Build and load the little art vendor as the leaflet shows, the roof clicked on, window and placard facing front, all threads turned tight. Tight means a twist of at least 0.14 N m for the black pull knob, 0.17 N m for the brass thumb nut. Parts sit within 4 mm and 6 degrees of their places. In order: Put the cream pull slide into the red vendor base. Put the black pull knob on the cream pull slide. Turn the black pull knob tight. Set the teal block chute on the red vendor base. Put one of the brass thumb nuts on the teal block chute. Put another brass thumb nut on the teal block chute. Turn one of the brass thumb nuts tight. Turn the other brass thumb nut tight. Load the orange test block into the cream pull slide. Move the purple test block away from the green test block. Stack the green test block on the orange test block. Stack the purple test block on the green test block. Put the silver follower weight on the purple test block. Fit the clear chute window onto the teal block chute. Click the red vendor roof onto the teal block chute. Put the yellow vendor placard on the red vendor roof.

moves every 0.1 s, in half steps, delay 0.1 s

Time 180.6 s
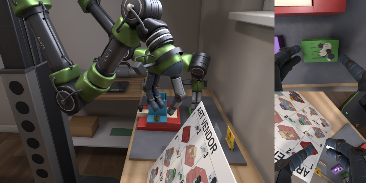C523 R514560359500600500434500576023t500479645i512519646m488519646e446565396 L566614462498600500532501595074t500546646i512454647m488455647e486548488

L498488504500606498500t500498500i500501500m500501500
L498490504498608498500t500491499i500507499m500507499
L500488504498608498500t500501500i500501500m500501500
L500488504498608498500i500501500
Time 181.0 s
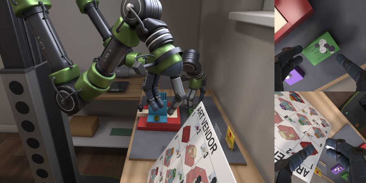C523 R514560359500600500434500576023t500479645i512519646m488519646e446565396 L565611462499600501581501558066t500541646i512458647m488458647e476556493

L498488504500604498500
L498496502500586498500
L498510502500558498500
L500516502498530500500
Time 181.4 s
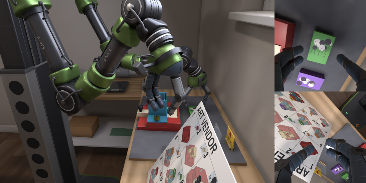C523 R514560359500600500434500576023t500479645i512519646m488519646e447565396 L565610462500600501600500496067t500542646i512459647m488458647e470561500

L498516504
hold
hold
hold
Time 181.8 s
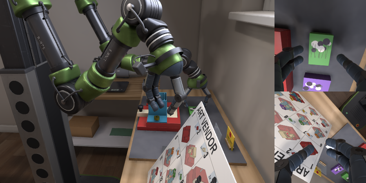C523 R514560359500600500434500576023t500479645i512519646m488519646e447565396 L566613462500600500599500487067t500542646i512459647m488458647e470561501

hold
L498512500
L498526500
L498538498
L496540500
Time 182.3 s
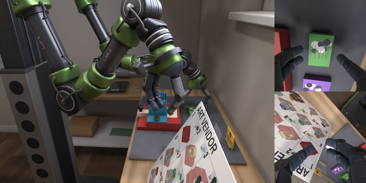C523 R514560359500600500434500576023t500479645i512519646m488519646e446565396 L566615462500600500599500487067t500542646i512459647m488458647e470561501

L498528500
hold
hold
Lt500496500i500504500m500504500
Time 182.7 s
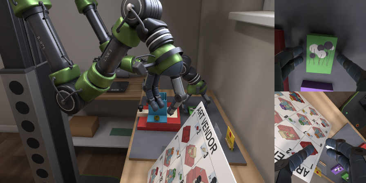C523 R514560359500600500434500576023t500479645i512519646m488519646e447565396 L565620461500600500599500487067t500542646i512459647m488458647e470561500

Lt500495500i500505500m500510500
Lm500505500
Lt500495500i500505500m500505500
Lt500495500i500505500m500504500
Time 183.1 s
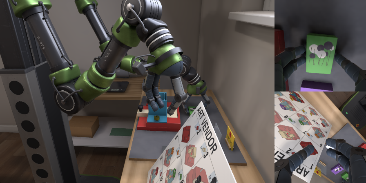C523 R514560359500600500434500576023t500479645i512519646m488519646e446565396 L566620461500600500599500487056t500537646i512463647m488465647e470561500

Lt500499500i500501500m500501500
Lt500495499i500504499m500505499
Lt500488497i500508498m500510498
Lt500482495i500513497m500514497
Li500513498m500514497
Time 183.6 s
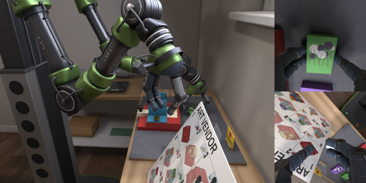C523 R514560359500600500434500576023t500479645i512519646m488519646e447565396 L565620461500600500599500487050t500534645i512467646m488467647e470561500

Lt500484496i500514498m500515497
Lt500485497i500513498
Lt500486497m500514497
Lt500487498i500512498
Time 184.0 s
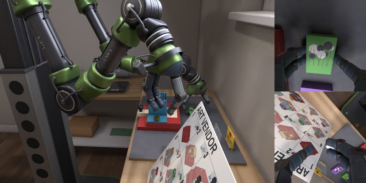C523 R514560359500600500434500576023t500479645i512519646m488519646e447565396 L565620461500600500599500487049t500533645i512467647m488467647e470561500

Li500511498m500513498
Lt500488498m500512498
L498496502i500510498
L498484502t500488498i500509498m500511498
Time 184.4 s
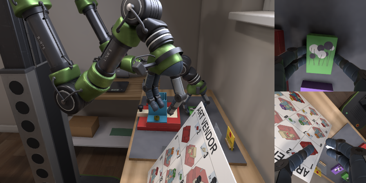C523 R514560359500600500434500576023t500479645i512519646m488519646e447565396 L565620461500600500599500487049t500533645i512467647m488467647e470561500

L493468505
L482442522500502500500t500489498m500510498
L468424543
L450416570
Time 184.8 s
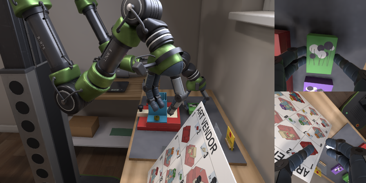C523 R514560359500600500434500576023t500479645i512519646m488519646e447565396 L563612464500600500599500487049t500533645i512467646m488467647e467562502

L430418586
L414420587
L401420572
L390420544500502502500
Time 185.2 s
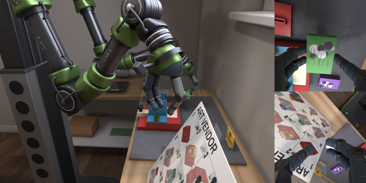C523 R514560359500600500434500576023t500479645i512519646m488519646e446565396 L550598478500600500599500487049t500533645i512467646m488467647e455567510

L382420518
L382426498
L389434486
L413450484
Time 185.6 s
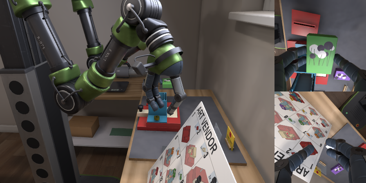C523 R514560359500600500435500576023t500479645i512519646m488519646e447565396 L533586480500600500599500486049t500533645i512467646m488467647e445569513

L439464487
L466482493
L486492497500502500500
hold
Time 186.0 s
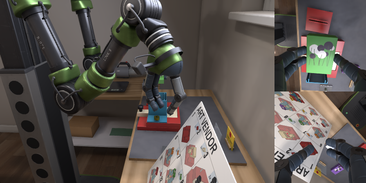C523 R514560359500600500434500576023t500479645i512519646m488519646e447565396 L523580478500600500599500486049t500533645i512467646m488467647e440570514

hold
hold
hold
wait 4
B500496500
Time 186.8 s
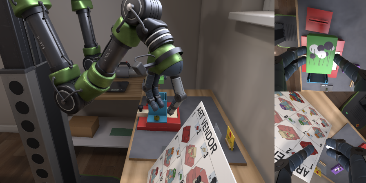C523 R514560359500600500434500576023t500479645i512519646m488519646e447565396 L523581478500600500599500485049t500533645i512467646m488467647e440570514

B500485500
B499469500
L495498492502500500500 B499457500
B499452500
